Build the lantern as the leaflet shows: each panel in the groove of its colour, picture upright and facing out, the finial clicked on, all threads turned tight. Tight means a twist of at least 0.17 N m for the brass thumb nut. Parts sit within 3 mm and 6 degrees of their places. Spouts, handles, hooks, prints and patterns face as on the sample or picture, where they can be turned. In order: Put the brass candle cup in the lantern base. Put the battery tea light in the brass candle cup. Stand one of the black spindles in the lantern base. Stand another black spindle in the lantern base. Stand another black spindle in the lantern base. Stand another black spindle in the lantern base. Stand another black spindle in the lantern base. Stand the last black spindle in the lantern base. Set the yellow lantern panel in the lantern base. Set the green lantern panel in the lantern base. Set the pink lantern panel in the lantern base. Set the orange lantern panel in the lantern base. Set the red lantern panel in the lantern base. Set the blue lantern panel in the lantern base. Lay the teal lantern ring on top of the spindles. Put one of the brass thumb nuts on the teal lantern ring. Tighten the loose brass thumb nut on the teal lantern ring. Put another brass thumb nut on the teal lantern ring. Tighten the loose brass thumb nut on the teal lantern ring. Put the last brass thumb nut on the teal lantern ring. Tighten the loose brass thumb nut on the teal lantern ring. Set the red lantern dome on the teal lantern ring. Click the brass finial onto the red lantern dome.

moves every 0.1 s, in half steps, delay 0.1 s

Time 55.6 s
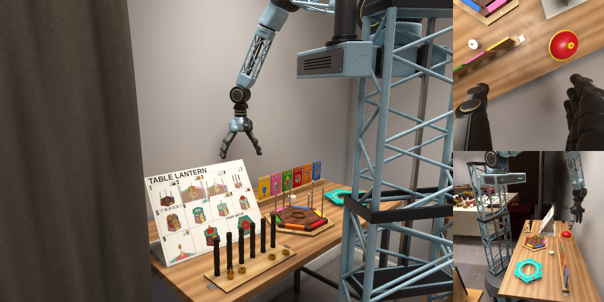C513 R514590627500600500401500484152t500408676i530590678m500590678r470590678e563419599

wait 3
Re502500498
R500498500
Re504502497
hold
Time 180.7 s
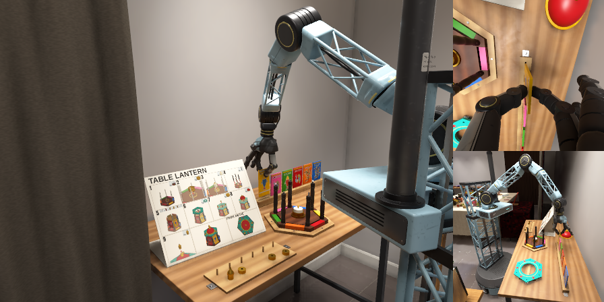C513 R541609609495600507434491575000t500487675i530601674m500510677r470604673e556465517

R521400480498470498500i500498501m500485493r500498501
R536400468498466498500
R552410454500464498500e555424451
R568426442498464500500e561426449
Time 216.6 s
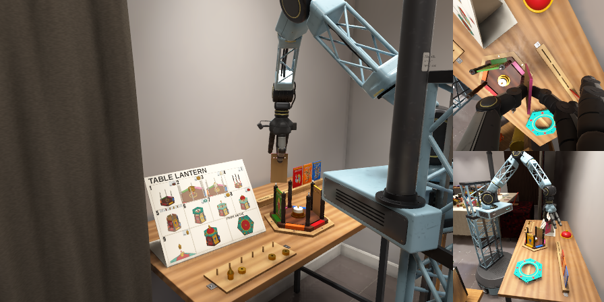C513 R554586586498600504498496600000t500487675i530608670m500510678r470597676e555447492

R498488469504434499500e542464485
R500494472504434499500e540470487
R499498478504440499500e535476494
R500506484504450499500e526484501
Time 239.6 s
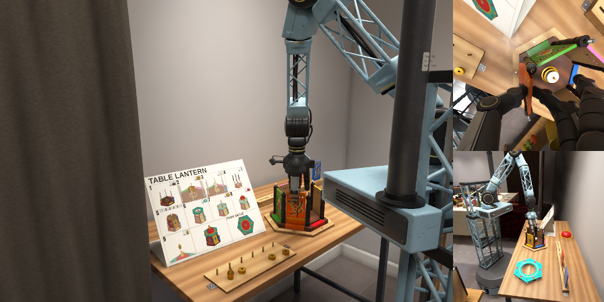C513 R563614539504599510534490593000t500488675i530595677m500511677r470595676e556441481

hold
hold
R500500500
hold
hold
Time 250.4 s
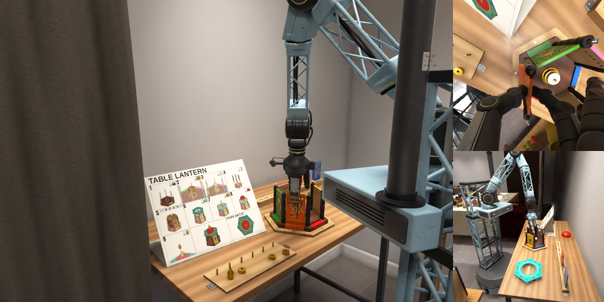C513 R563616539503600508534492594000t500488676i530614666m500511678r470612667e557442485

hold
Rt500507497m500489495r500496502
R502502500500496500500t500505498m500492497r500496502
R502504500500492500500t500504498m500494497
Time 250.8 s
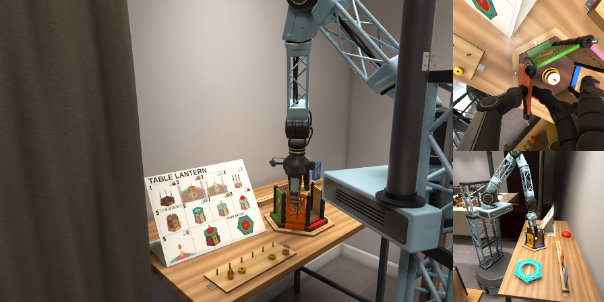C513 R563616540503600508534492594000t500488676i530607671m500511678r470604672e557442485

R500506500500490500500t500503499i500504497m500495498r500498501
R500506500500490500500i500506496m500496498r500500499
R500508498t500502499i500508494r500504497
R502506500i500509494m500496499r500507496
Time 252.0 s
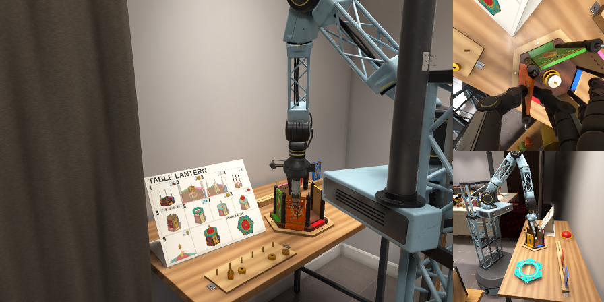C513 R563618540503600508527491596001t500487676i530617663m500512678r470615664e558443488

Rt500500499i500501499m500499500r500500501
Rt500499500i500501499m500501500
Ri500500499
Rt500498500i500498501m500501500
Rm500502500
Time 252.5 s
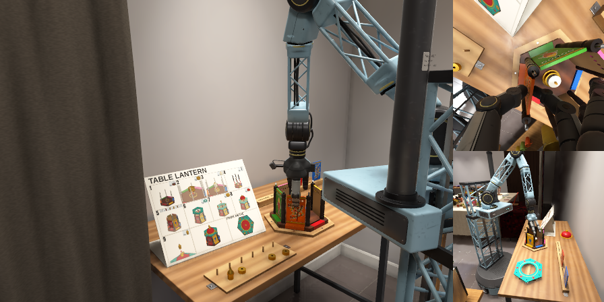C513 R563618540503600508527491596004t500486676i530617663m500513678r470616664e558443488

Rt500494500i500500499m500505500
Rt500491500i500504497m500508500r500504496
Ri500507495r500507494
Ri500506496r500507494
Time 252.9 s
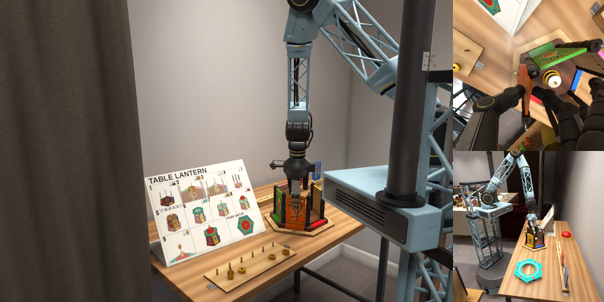C513 R563618540503600508527491596015t500480676i530618662m500519678r470617664e558443489

Ri500505496r500506495
hold
Rr500502498
hold
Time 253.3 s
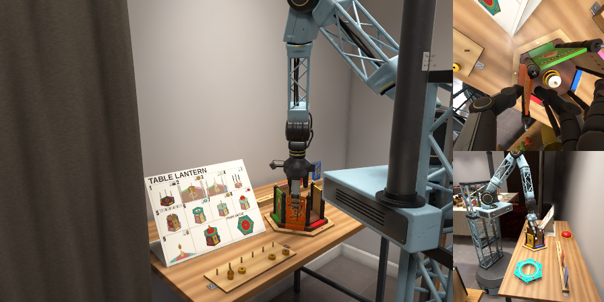C513 R563618540503600508527491596022t500477676i530624658m500522679r470624658e558443489

hold
R500484500
R500468500
R500454498
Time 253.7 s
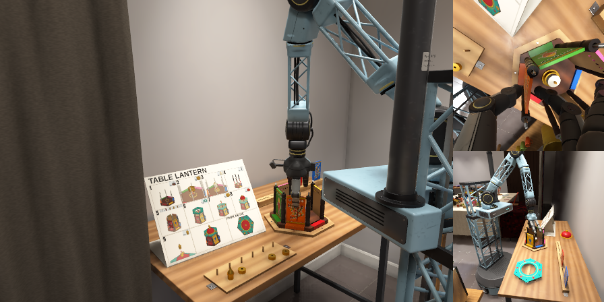C513 R563616540503600508527491596022t500476676i530624657m500522679r470624657e558442488

R500452498t500501500m500499500e505478448
R501452504500496500500e508478453
R502454512500490500500e515480466
R510452536500480500500e522482485
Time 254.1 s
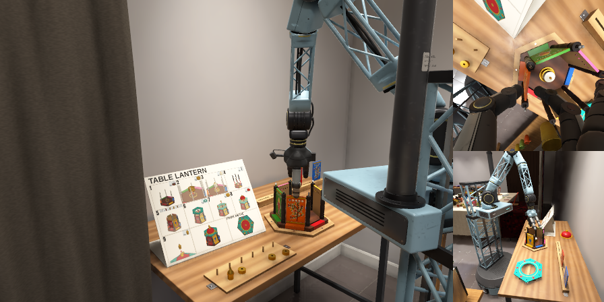C513 R563607540502600508526492596020t500477676i530624657m500521678r470624657e560438478

R514454560498474500500e527486508
R521466585498472500500e523498537
R527482604500472500500e516512561
R530498613500472500500e512524576
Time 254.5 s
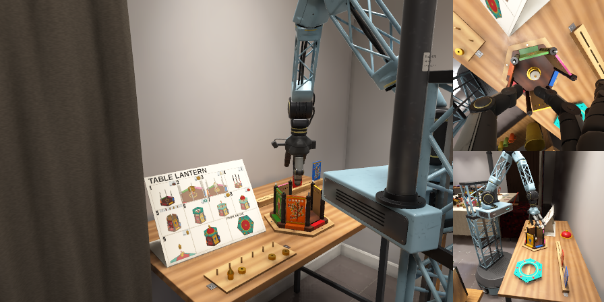C513 R566599553500600508508492599020t500477676i530624657m500521678r470624657e565435479

R528506612500474500500
R528510610500476500500
R528510612502476500500
R530510613502474500500
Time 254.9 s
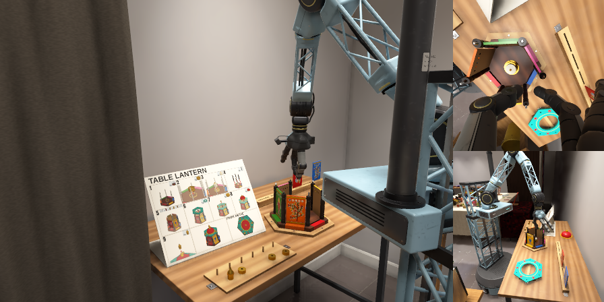C513 R572600575500600507490493599020t500477676i530624657m500521678r470624657e567441495

R528510612502474502500
R528510610502476502500
R528510610502476500500e521544573
R528510610502476500500e519548571
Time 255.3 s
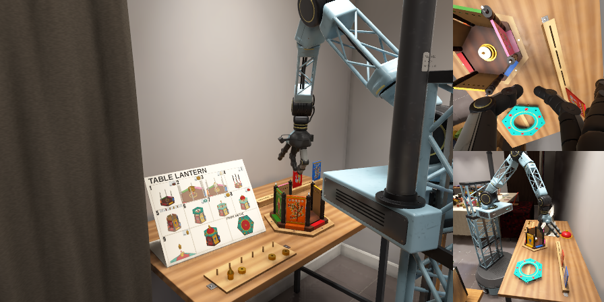C513 R577602598498600507473493596020t500477676i530624657m500521678r470624657e572448512

R526510610502476500500e523550572
R528510612502476502500e531552573
R530510613502474502500e533554571
R528510612504474502500
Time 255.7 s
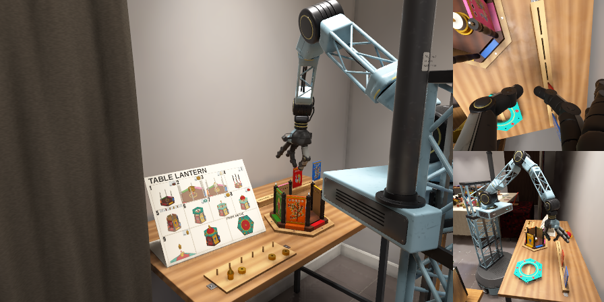C513 R582604620497600506457493590020t500477676i530624657m500521678r470624657e576459526

R528510610504476501500
R527508602504478501500
R522508592502480500500
R517506569502484502500
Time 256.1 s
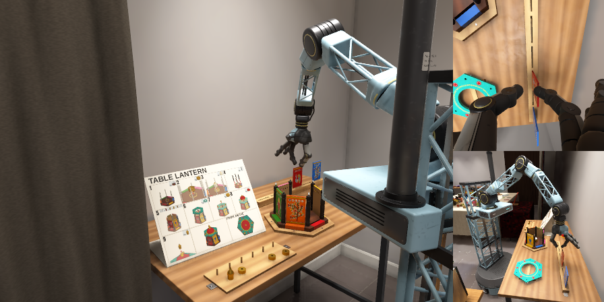C513 R588606642495600506442492581020t500477676i530624657m500521678r470624657e583471540

R512504546502490502500
R505502523
hold
R498500500502500500500
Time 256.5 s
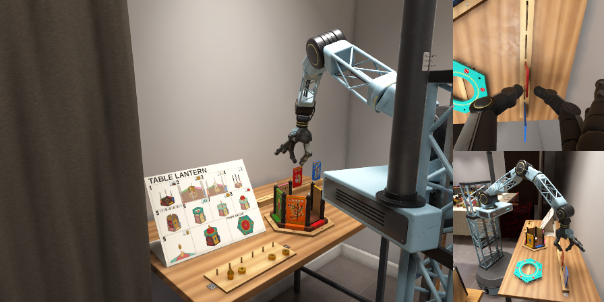C513 R590607650494600506437492577020t500477676i530624657m500521678r470624657e588479547

hold
hold
hold
hold
R500512498
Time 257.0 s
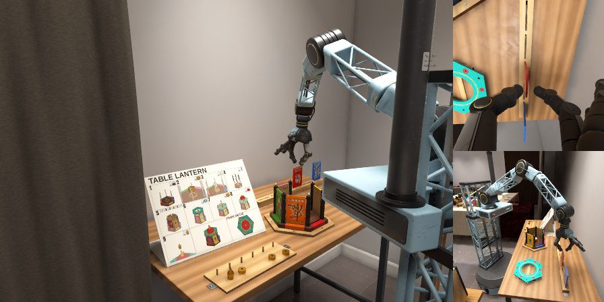C513 R590607650494600507437491577020t500477676i530624657m500521678r470624657e588478546

R500524498500498498500
R500534498
R500534500
R502532500e493520507
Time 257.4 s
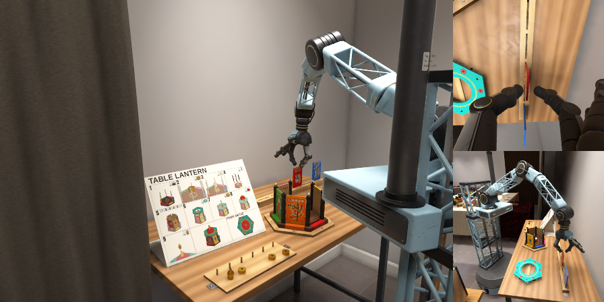C513 R590611650495600507436492577020t500477676i530624657m500521678r470624657e587480547

R502532500t500502500m500497500
R500532500t500505500m500494500
R500528500t500505500
R500516500t500505500m500494500
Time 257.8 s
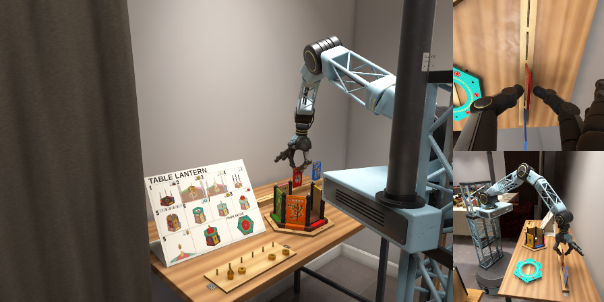C513 R590618650495600507436492577016t500479676i530624657m500519679r470624657e586485549

Rt500505500m500494500
Rt500505500m500494500
Rt500505500m500494500
Rt500505500m500495500
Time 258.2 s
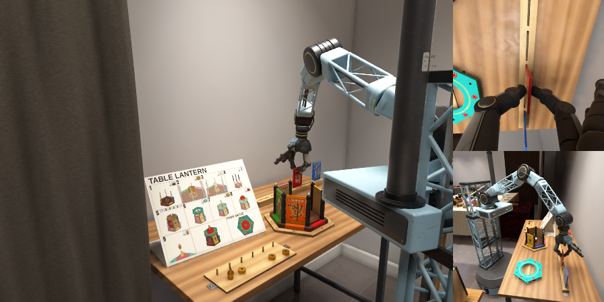C513 R590620650495600507436492577004t500484676i530624657m500512679r470624657e587486550

Rt500503498i500499501m500493497r500499501
Rt500507496i500493506m500487493r500494505
Rt500510495m500482491r500493506
Ri500492506m500484492r500492506
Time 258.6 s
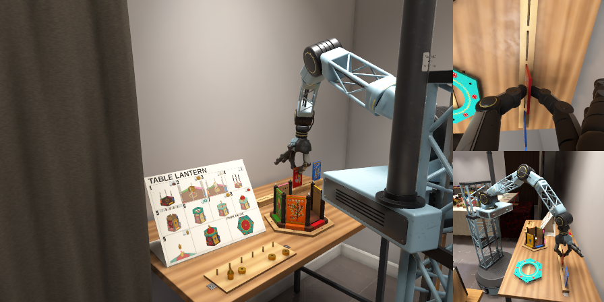C513 R590620650495600507436492577000t500486676i530621660m500509678r470622659e587486550

Rt500511496i500492506r500492506
Ri500492506r500492506
R500490500i500492505r500492505
R500474500i500492505r500492505
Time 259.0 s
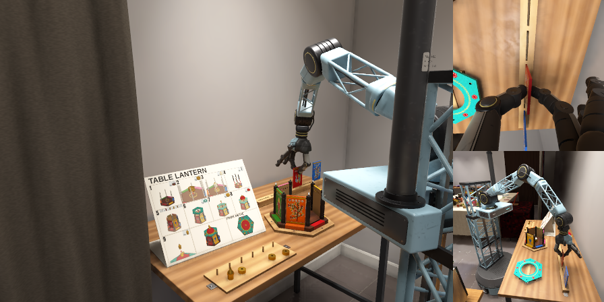C513 R590620650495600507436491577000t500487676i530612667m500509678r470612667e587486550

R500462500i500492505m500483492r500492505
R500458498i500492505r500492505
R500454498i500492505r500492505
R501442496i500494503r500492504
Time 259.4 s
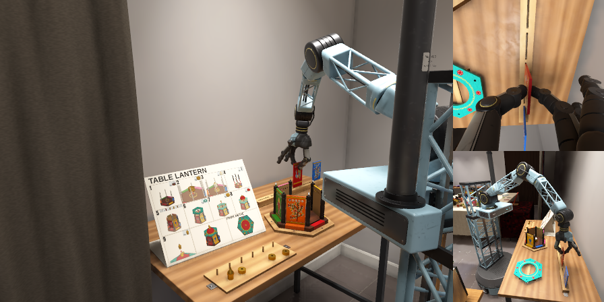C513 R590613650495600507436491577000t500487676i530602673m500509678r470603672e587482548

R500424488
R498408469e494434455
R497404447i500498501r500497501
R496414423
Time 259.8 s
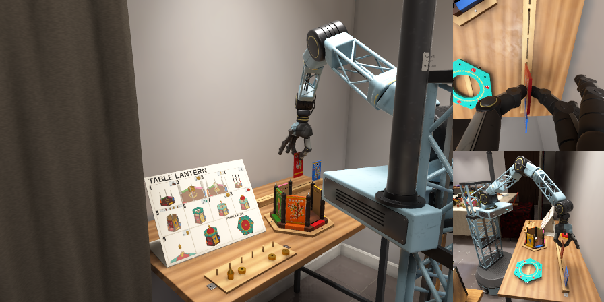C513 R589597646495600507436491577000t500487676i530597675m500509678r470596676e587473542

R496434403
R496454391
R495470384e494424419
R493478382e494430419
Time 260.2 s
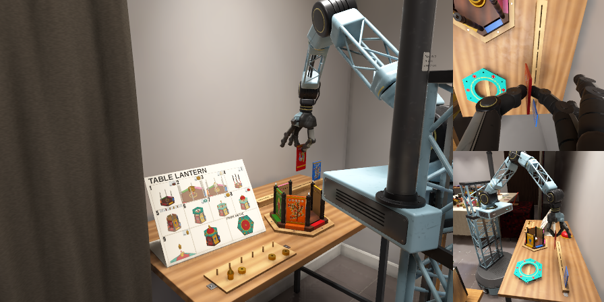C513 R589585627494600508436490577000t500487676i530596676m500509678r470594676e587454527

R493480380e501434417
R493478380e507436416
R495478380e511440415
R495480380e513444415
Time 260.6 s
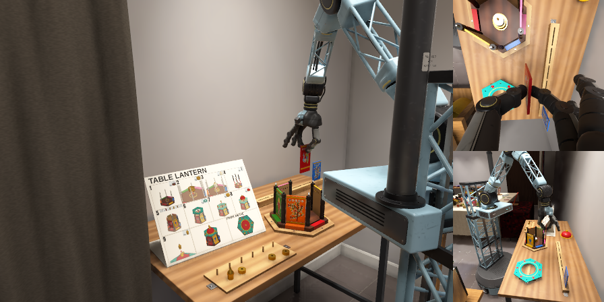C513 R588581603494600508436490577000t500487676i530596676m500509678r470594676e587440510

R493480380
R493480380
R495478382
R495480380
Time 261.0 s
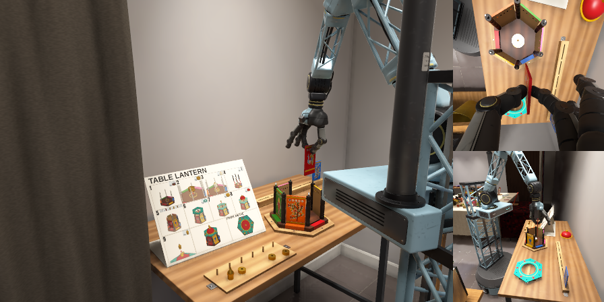C513 R586577579494600508436490577000t500487676i530596676m500509678r470594676e591429492

R493482382
R493488380
R494504388
R495526399
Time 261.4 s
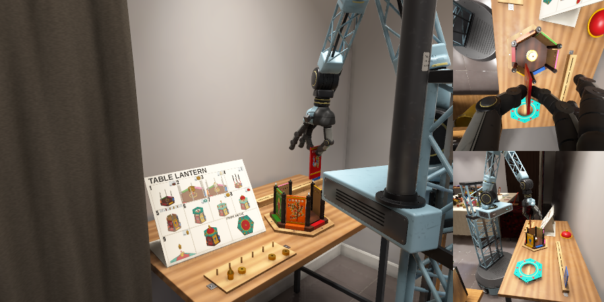C513 R586574555495600508436491577000t500487676i530596676m500509678r470594676e600420474

R496548423
R496562453
R499562480
R501550494498498500500e463518540
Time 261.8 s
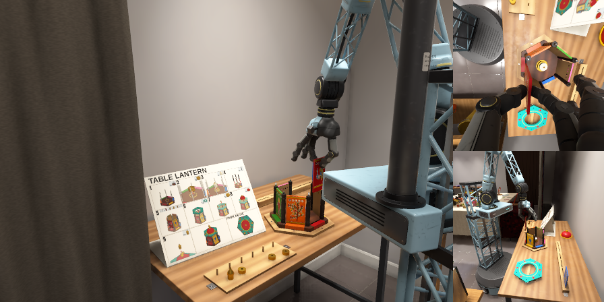C513 R585583541495600507436491577000t500487676i530596676m500509678r470594676e602419470

R502550500e464520544
R500564500e466528562
R500582500e471536583
R500588500e482540594
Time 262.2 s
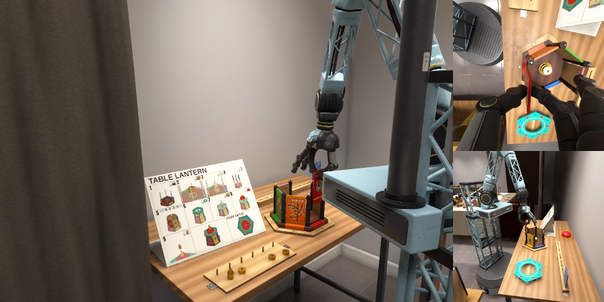C513 R585595541495600506436492576000t500487676i530596676m500509678r470594676e594423480

R500580498
R500564500
R500542500
hold
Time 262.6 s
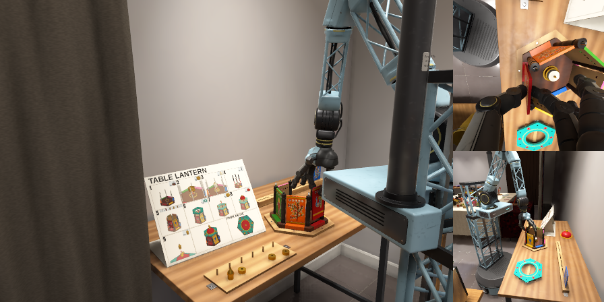C513 R585610541495600506436492576000t500487676i530596676m500509678r470594676e591431498

hold
hold
hold
hold
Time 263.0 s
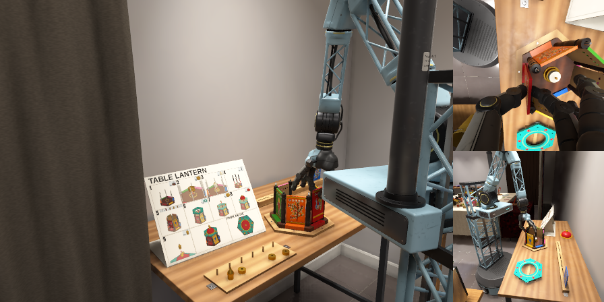C513 R585612541495600507436492576000t500487676i530596676m500509678r470594676e593433501

hold
hold
R497506506500502500500
R495510511
R492514513
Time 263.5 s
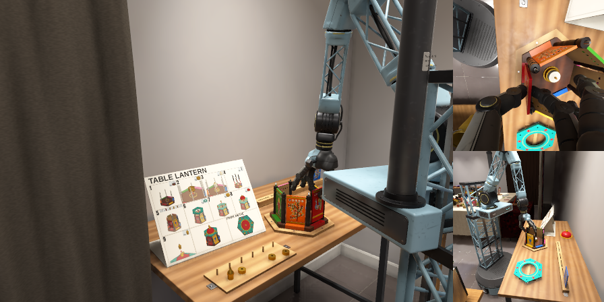C513 R584612542495600507436492577000t500487676i530596676m500509678r470594676e593433501

R495512509
R498508504502500500500
hold
hold
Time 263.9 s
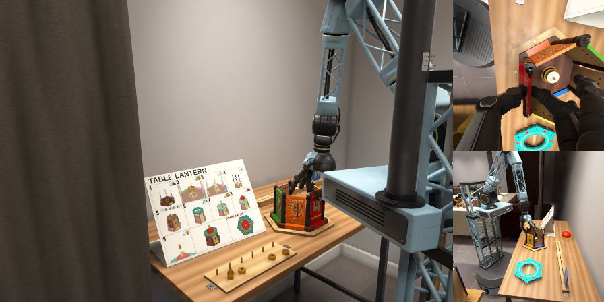C513 R583614543495600507436491577000t500487676i530596676m500509678r470594676e592435504

hold
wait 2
R498502500
R498506500
R500508500
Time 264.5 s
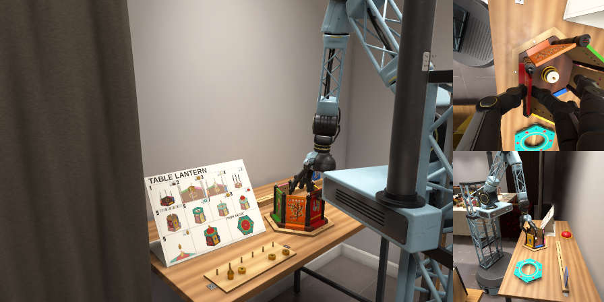C513 R583614543495600507436491577000t500487676i530596676m500509678r470594676e592435504

R502508500
hold
R500502500
hold
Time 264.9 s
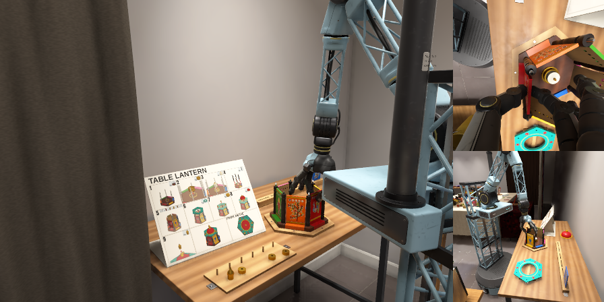C513 R583616543495600507436491577000t500487676i530596676m500509678r470594676e593436506

hold
hold
R500504500500506500500t500508497i500499500m500488495
R500506500500510500500t500506497m500491496
R500508500500510500500t500505498m500492497r500501500
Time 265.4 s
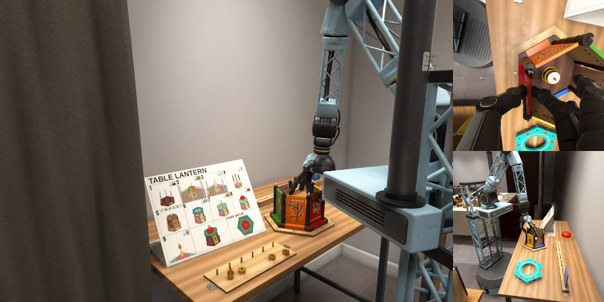C513 R583616543495600508438491578000t500487676i530595676m500510678r470594676e592436506

R500508500500508500500t500504498i500504498m500494497r500504498
R500508500t500503499i500507496m500494498r500508496
R500506500i500510495m500495498r500510495
R500504500t500503499i500511494r500511494
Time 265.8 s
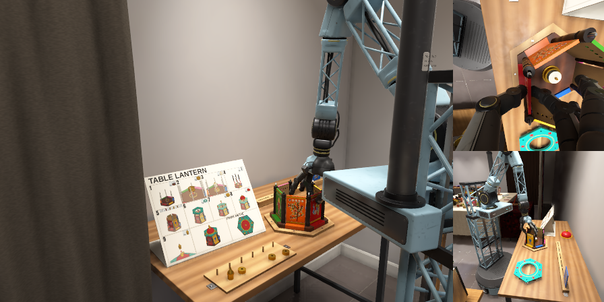C513 R583618543496600508442491581001t500486676i530599674m500510679r470599674e592437508

Rt500502499i500510494m500496498r500509495
R500502500i500508495r500508495
Ri500507496r500507496
Ri500505497m500496499r500505496
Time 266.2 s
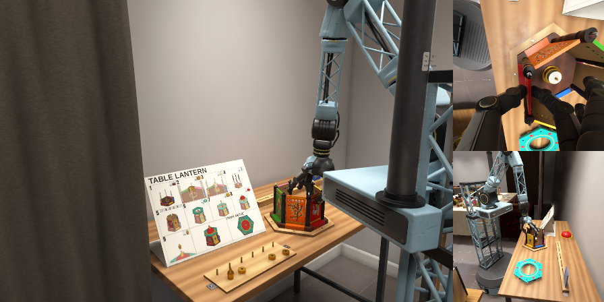C513 R583618543496600508442491581001t500486676i530610668m500511678r470610668e592437509

Ri500504497r500504497
hold
Rt500501500i500501499m500498499r500501500
Rt500499500i500499501m500500499r500499501
hold
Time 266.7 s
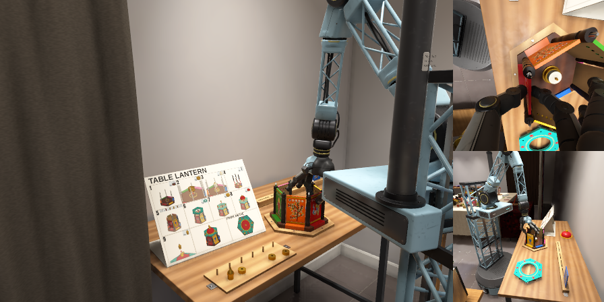C513 R583618543495600508442491581001t500486676i530615664m500511679r470616664e592438509

Rt500499500m500501500
Rt500499500m500501500
Rt500498500m500502500
Rt500495500m500505500
Rt500492500i500505496m500509500r500505496
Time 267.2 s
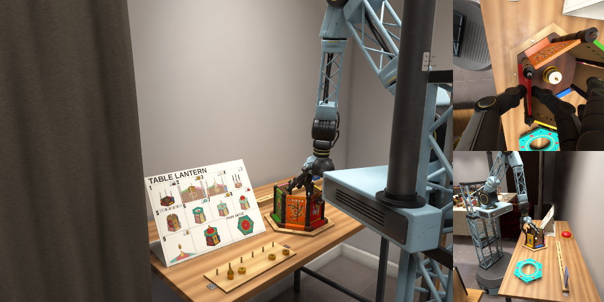C513 R583619543495600508442491581005t500484676i530614666m500513678r470614666e592438509

Ri500508494r500508494
Ri500509493r500509493
Ri500506495r500506495
Ri500503497r500503497
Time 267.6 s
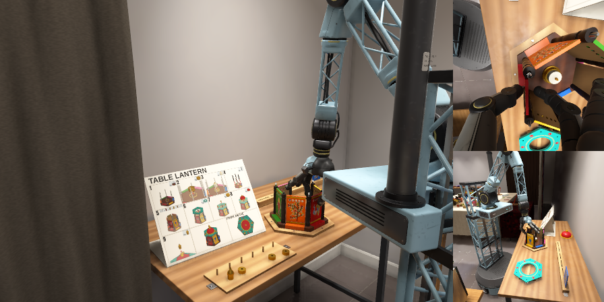C513 R583619543495600508442491581020t500477676i530622659m500521678r470622660e592438509

Rr500502498
Ri500503497
hold
hold
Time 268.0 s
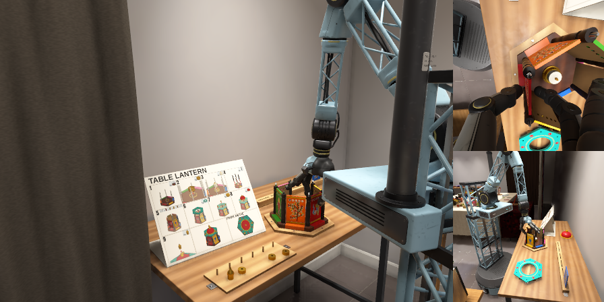C513 R583619543495600508442491581021t500476676i530621660m500521678r470624657e592438509

R500484500
R500468500i500504496
R500454500
R500452498t500501500m500499500
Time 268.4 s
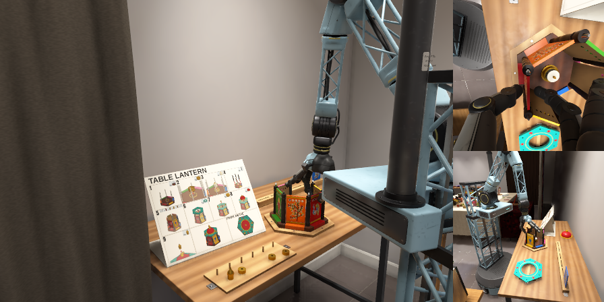C513 R583614543495600508442491581021t500476676i530622660m500521678r470624657e591436505

R501450504
R504450513
R511450538
R520454565
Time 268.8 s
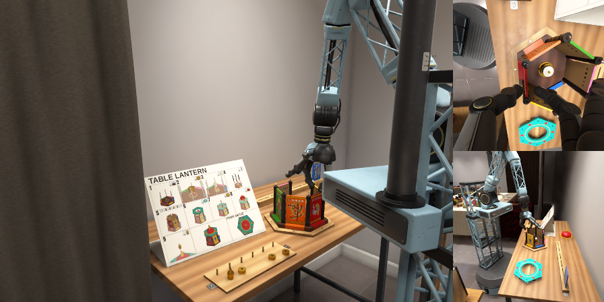C513 R584604545495600508442491581020t500477676i530622660m500521678r470624657e590430494

R527468590
R531484605500498500500e499520542
R534498611e496530560
R534506611e500536566
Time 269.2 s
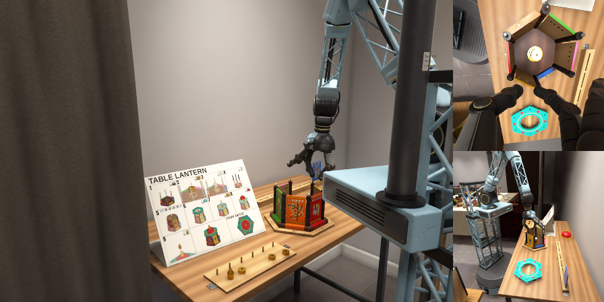C513 R589599563495600507441491580020t500477676i530622660m500520678r470624657e590431495

R534508611500500500500e503540569
R534508611500498500500e505542567
R534508611e505542567
R534508609e508544566
